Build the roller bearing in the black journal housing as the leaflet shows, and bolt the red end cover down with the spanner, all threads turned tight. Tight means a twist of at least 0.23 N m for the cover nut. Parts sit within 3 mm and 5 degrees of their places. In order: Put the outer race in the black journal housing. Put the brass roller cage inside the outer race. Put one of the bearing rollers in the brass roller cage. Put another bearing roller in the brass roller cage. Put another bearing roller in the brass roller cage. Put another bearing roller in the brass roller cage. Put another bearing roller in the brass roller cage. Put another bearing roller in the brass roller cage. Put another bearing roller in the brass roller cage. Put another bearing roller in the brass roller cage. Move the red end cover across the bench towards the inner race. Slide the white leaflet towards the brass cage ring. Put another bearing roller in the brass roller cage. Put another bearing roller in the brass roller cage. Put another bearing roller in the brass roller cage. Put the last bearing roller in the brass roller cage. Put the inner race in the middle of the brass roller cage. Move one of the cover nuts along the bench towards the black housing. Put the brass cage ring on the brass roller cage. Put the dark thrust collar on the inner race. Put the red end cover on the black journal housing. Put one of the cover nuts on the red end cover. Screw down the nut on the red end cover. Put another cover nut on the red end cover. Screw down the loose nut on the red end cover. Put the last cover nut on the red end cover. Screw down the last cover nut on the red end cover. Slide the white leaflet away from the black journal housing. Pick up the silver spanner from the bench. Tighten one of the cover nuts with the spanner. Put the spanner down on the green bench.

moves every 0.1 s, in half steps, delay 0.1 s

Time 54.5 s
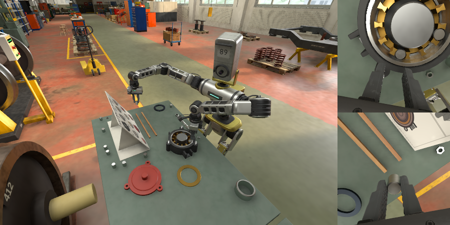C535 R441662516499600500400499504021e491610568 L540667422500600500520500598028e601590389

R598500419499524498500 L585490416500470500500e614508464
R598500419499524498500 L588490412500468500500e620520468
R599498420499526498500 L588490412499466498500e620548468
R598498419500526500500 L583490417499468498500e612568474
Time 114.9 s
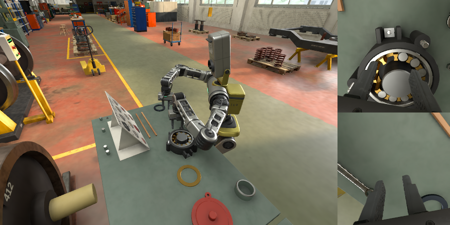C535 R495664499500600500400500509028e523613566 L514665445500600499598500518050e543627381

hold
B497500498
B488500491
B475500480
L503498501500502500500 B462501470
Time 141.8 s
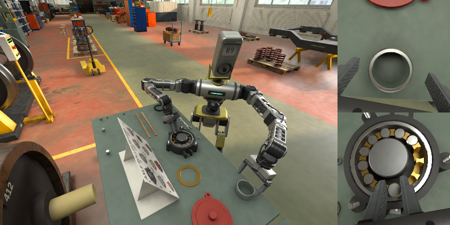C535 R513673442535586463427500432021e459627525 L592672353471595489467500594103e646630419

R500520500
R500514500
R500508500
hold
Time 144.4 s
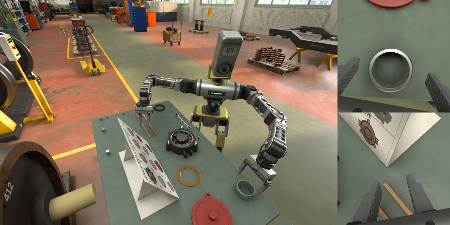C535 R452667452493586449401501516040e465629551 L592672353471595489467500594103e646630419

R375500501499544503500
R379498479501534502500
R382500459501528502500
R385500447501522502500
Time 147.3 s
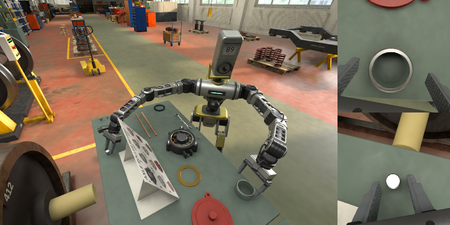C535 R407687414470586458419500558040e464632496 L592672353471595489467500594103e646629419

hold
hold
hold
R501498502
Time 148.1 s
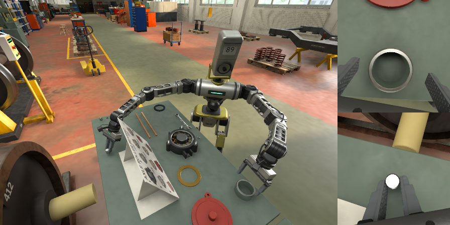C535 R407682414470586458419500558021e463630497 L592672353471595490467500594103e646629419

R509458531
R516480557
R523492580
R529490591
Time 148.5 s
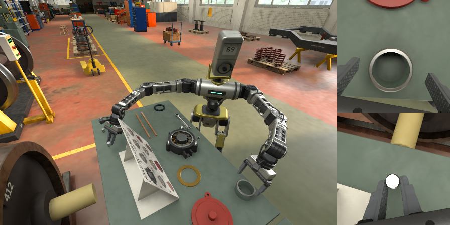C535 R410676426470586458419500558021e460627513 L592672353471595490467500594103e646629419

R529476588
R526462581
R527450574
R533448569e513508570
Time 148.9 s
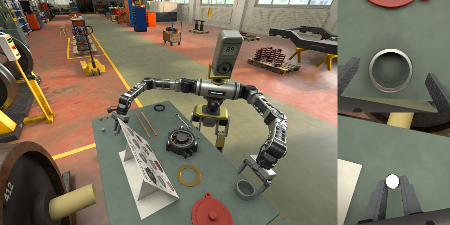C535 R416668444470586458419500558021e460626534 L592672353471595490467500594103e646629419

R552460561500502500500e516514566
R569478552
R579490540499504498500
R585498526501504497500
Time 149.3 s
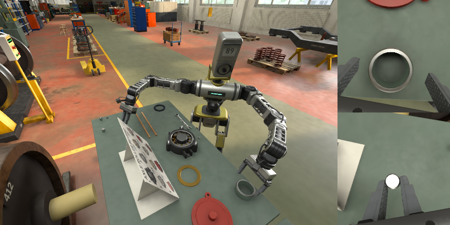C535 R430663456469585458420500560021e464628548 L592672353471595490467500594103e646630419

R589500499502506499500
R594500472502506499500
R605500455499506498500
R613500449500506500500
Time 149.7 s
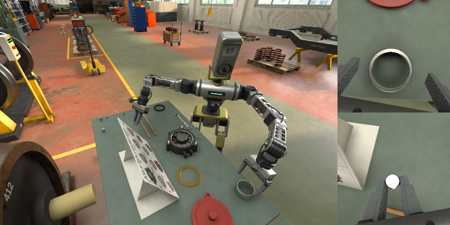C535 R451663452468586460423500563021e463628545 L592672353471595489467500594103e646630419

R614500446500508500500
R614500446500508500500e481484397 Le502500499
R612500447500508500500e489474387 Le502500499
R612498447499508498500
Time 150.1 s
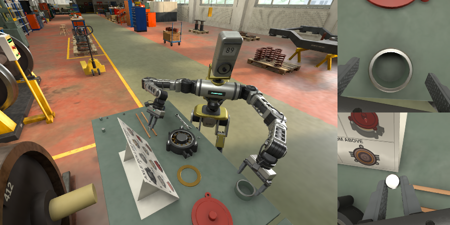C535 R477663440465586462427500568021e459624523 L591672353471595489467500594103e646630419

R612500447501508497500
R613500449502508499500
R606500452500506500500
R594502456499506498500
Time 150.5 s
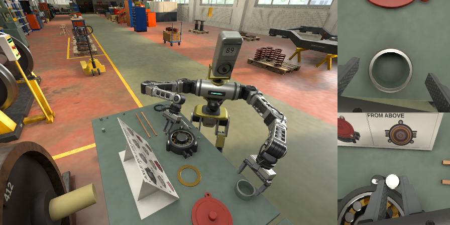C535 R501663429463586465431500572021e465621493 L592672353471595489467500594103e646630419

R567510468499504498500e538494425
R538520483e526498458
R517532494
R504536498
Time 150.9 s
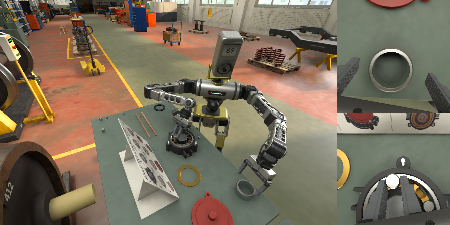C535 R511667425463586465432500573021e471621482 L592672353471595489467500594103e646630419

R500524500500500500500
R500510500
R500502500
hold
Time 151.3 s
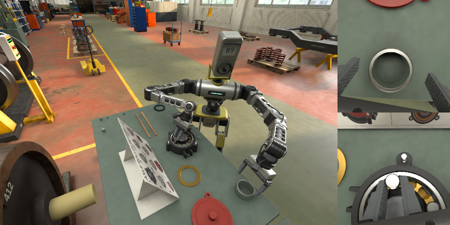C535 R511670425463586465432500573021e471622482 L592672353471595489467500594103e646630419

hold
R503506501
R504514500498502501500
R504522498
R502526499
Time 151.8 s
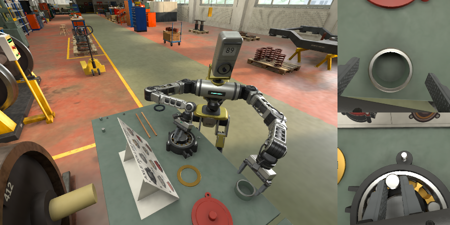C535 R512673424462586465433500574021e471624481 L592672353471595489467500594103e646630419

R500522500
R500516500
R500508500
hold
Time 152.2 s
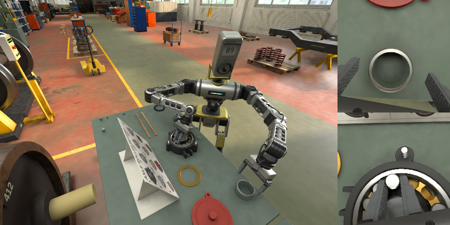C535 R512677424462586465433500574021e471626481 L592672353471595489467500594103e646630419

hold
R500500500500500500507
hold
R500498500
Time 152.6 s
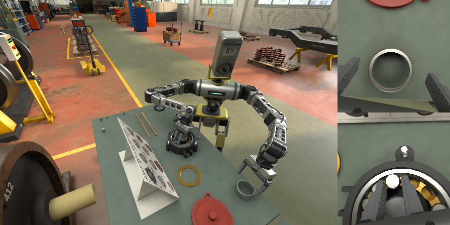C535 R512677424462586465433500574028e471626481 L592672353471595489467500594103e646630419

R500488500
R500476500
R500458500
R496448502
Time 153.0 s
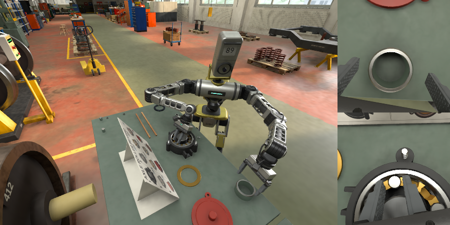C535 R512673424462586465433500574028e471623481 L592672353471595489467500594103e646630419

R480462508
R458484515502502499512e478490540
R426496522502504499500e464498570
R402500532501506497500e459508595
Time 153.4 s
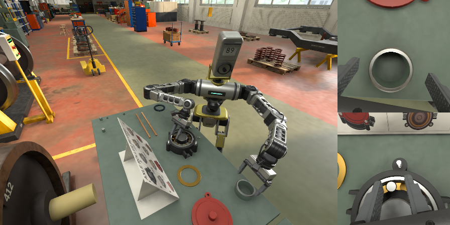C535 R505666427462586466433500575040e466621490 L592672353471595490467500594103e645630419

R387502538501506497500e461510612
R381500540502506499500
R379500540502506499500
R381500539501506497500
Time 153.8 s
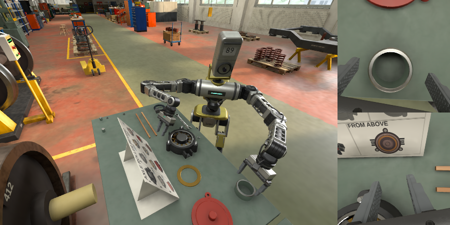C535 R480667435462587468437501578040e459624514 L592672353471595490467500594103e646630419

R381502540501506497500
R381500540502506499500
R379500540504506498500
R379500540504506498500
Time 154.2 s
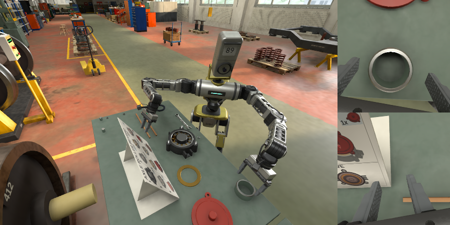C535 R453667444463588471440501580040e460627531 L592672353471595489467500594103e646630419

R381500539502506499500
R381500540502506499500
R381500540502506499500
R381500539502506499500
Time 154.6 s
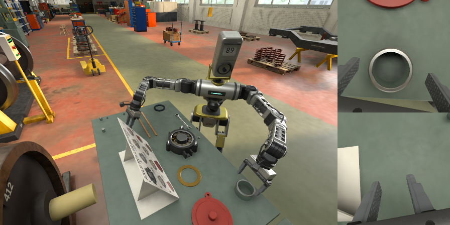C535 R426667453463589475444501583040e461627537 L592672353471595489467500594103e646630419

R381500539502506499500
R381500536502506499500
R384500537502506499500
R391500533502506499500
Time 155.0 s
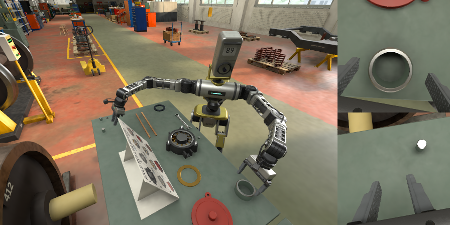C535 R400667461463590477448500585040e460627531 L592672353471595489467500594103e646630419

R414504526e495490451 Le502500499
R441512517500502500500
R468524507
R488538499501502502500
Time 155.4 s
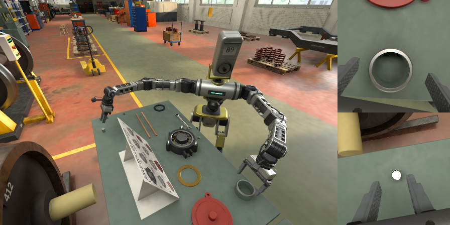C535 R383669467464591479450501587040e459626523 L592672353471595489467500594103e646630419

R496532497
R499518498
R502508499
hold
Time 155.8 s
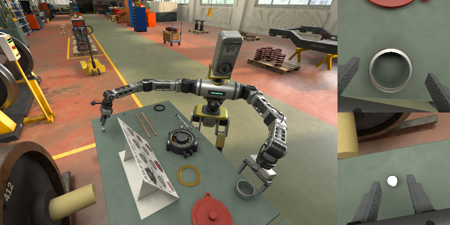C535 R382675467463591479451500587040e459627523 L592672353471595489467500594103e646630419

hold
hold
R498504496
R494510492
R492524488
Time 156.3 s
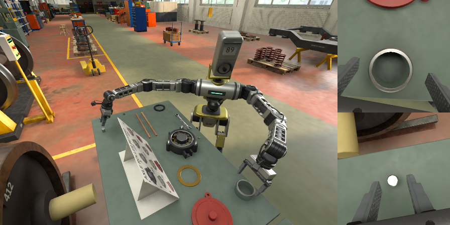C535 R382676466463591479451500587040e459627521 L592672353471595489467500594103e646630419

R492534488
R494538492
R496538497
R499526498
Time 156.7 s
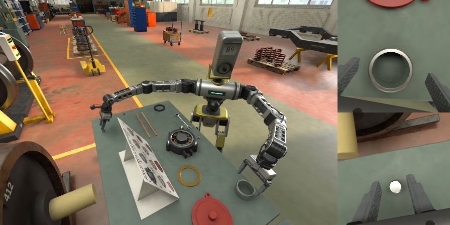C535 R380683464463591479451500587040e459629517 L592672353471595489467500594103e646630419

R500514500
hold
R500502500500498500478
hold
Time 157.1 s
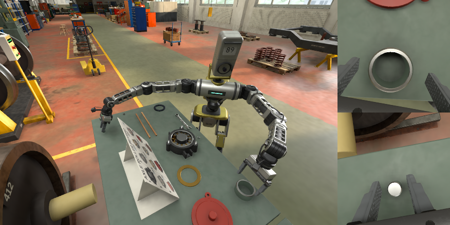C535 R380686464463591479451500587040e459630517 L592672353471595489467500594103e646630419

hold
hold
R500498500
R500490500
R500476500
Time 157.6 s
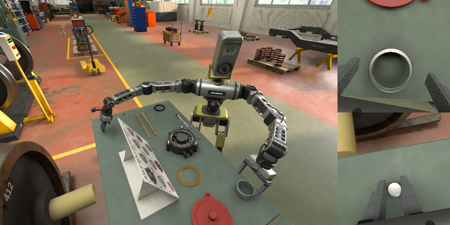C535 R380686464463591479450500587021e459630517 L592672353471595489467500594103e646630419

R501448502
R503420501
R508408498500496500500
R521414494500490500500
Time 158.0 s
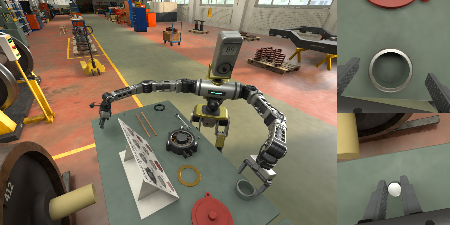C535 R381672464464591479450500586021e459626518 L592672353471595489467500594103e646630419

R551442485500474500500
R581470479500456500500
R607488472500444500500
R625498467499436498500
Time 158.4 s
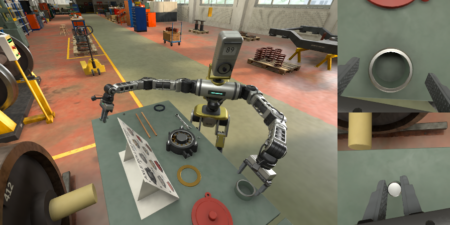C535 R394661461469590471430500572021e460626530 L592672353471595490467500594103e645630419

R631502467499432498500
R632502468501430497500e508510537
R632502468501430497500e505510522
R633502470499432498500e505506513
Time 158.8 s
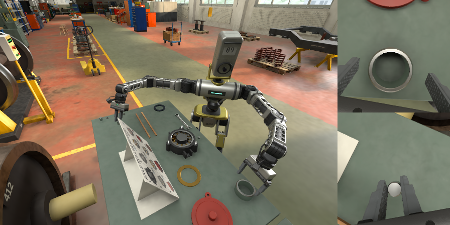C535 R422661454487591460404499529021e461627539 L592672353471595490467500594103e645631419

R635500469499432498500e502500504
R634500472501432497500e498498492
R634502472501432497500
R634502472499430498500
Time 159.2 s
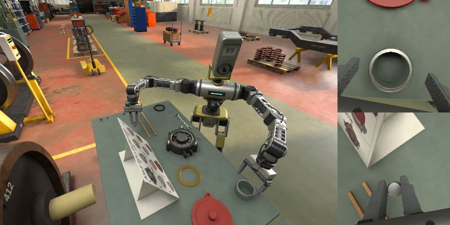C535 R451661448509591459402499478021e461627539 L592672353471595490467500594103e645630419

R632500473499430498500
R631500475502432499500e492490450
R631500475502432499500
R629500476499432498500
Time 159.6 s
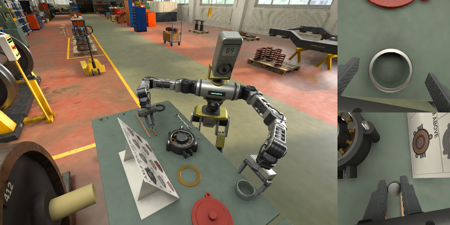C535 R480661442528591469427499432021e459626528 L592672353471595489467500594103e645630419

R621502478499436498500e497480425 Le502502499
R610502482500442500500e504474424
R580506486500458500500
R548518493501476497500
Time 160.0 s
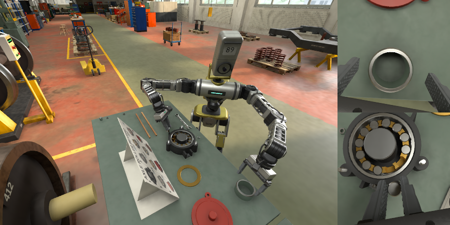C535 R506662438539591485465499406021e460622512 L592672353471595489467500594103e645631419

R521530496499488498500
R506538499
R500528500
R498512501
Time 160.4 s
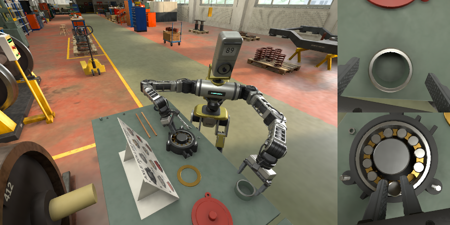C535 R510669437541591488473500404021e460624510 L592672353471595489467500594103e645630419

hold
R500500500
hold
hold
R499508498502502499500
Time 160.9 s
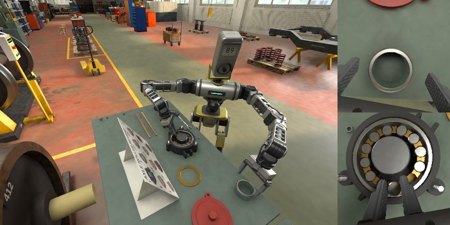C535 R510669437540591488472499404021e460624510 L592672353471595489467500594103e645630419

R500516496
R500524496
R499528498
R500526500
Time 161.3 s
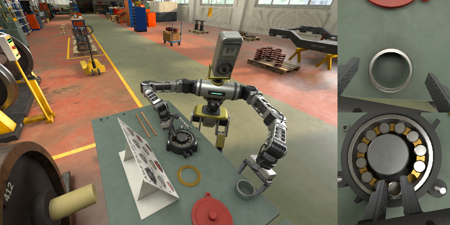C535 R510674437541591488472500404021e460625510 L592672353471595489467500594103e645630419

R500520500
R500510500
hold
hold
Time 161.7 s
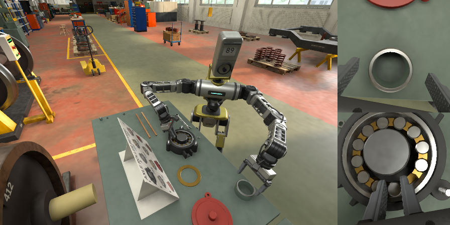C535 R510677437541591488472500404021e460626510 L592672353471595489467500594103e645630419

R500500500500500500510
R500500500500500500507
hold
hold
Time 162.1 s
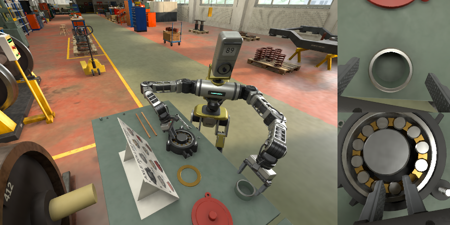C535 R510677437541591488472500404028e460626510 L592672353471595489467500594103e645630419

R500498500
R500488500
R500474500
R498460501
R495452503500502500500
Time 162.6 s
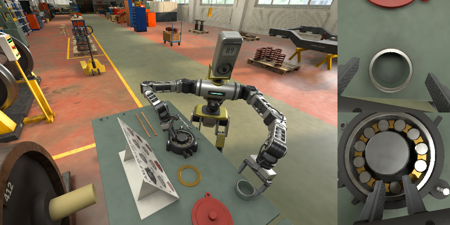C535 R510673437541591488472500404028e460625510 L592672353471595489467500594103e645630419

R478466509500512500500
R455486518500526500512
R428496530500542500500
R402500541499554503500
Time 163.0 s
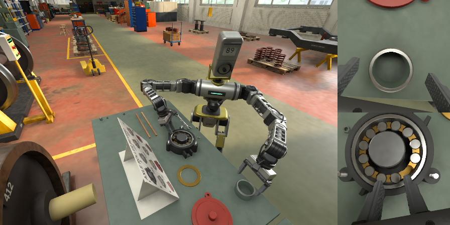C535 R503667440539591482458500409040e459625520 L592672353471595490467500594103e645630419

R388502548499562503500
R384502550499566503500
R382500549499566503500
R381500552499566503500e526516577
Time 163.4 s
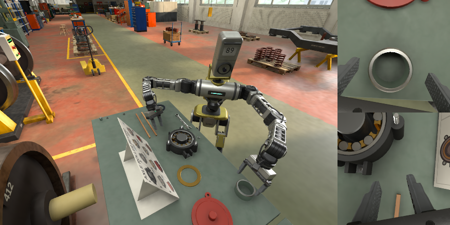C535 R478667450524591466421498439040e462628542 L592672353471595490467500594103e645630419

R379500553499566503500e525518566 Le500494500
R381502552499566503500e523514553
R381502552497566504500e521506545
R380502555497566504500e519504537
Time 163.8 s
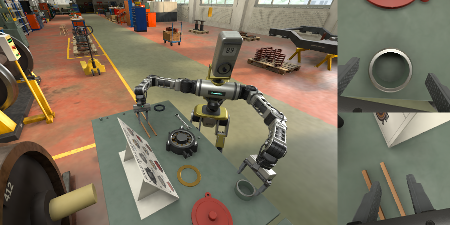C535 R451667462503591458401497485040e467631555 L592672353471595489467500594103e646630419

R378500556496566502500e514508522
R378498556496566502500
R379500558497566504500
R380502559497566504500
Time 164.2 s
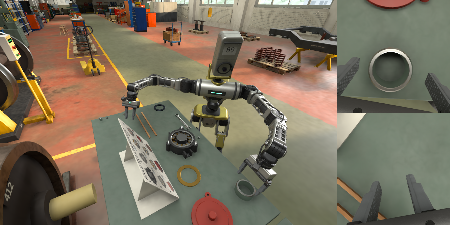C535 R424667474481589459407496536040e469631559 L592672353471595489467500594103e646630419

R382500558495566503500e495500491
R382500558495566503500e487498480
R382500558496566505500e482490469
R382500558496564505500e479490459
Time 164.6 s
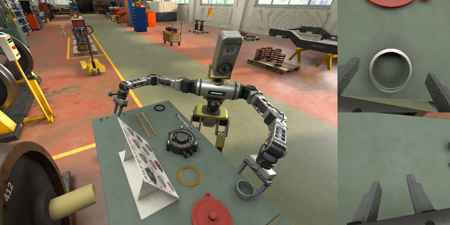C535 R398668488462588471436497577040e467630555 L592672353471595489467500594103e646630419

R389498555495562503500e477492447
R400502551496556502500
R426510536497542504500
R455522521497526504500
